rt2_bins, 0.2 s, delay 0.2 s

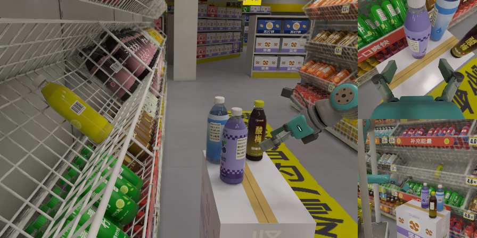R 679 -10 673, 77 16 -62, 20 -98 0, 96. Camera 326 723 987, 65 -69 -31, -72 -69 1

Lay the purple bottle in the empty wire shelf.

0 128 128 128 128 128 128 0
